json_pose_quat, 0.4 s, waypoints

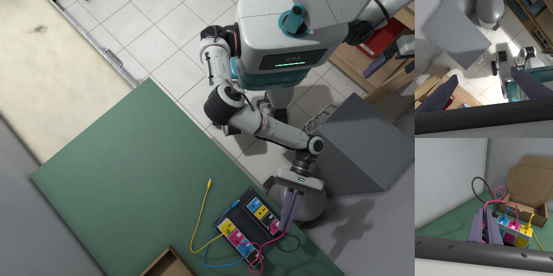R 660 -112 186, 88 -41 -25, -43 -90 -5, 7. L 226 297 245, 0 0 -100, 0 -100 0, 128. Base. Camera 582 -334 1038, -25 3 -97, 12 99 0
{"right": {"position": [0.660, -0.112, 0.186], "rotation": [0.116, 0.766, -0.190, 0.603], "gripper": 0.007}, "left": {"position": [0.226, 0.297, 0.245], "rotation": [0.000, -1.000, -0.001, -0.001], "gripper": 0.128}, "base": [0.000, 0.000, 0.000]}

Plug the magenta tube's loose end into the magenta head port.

{"right": {"position": [0.668, -0.112, 0.124], "rotation": [0.154, 0.759, -0.197, 0.601], "gripper": 0.000}}
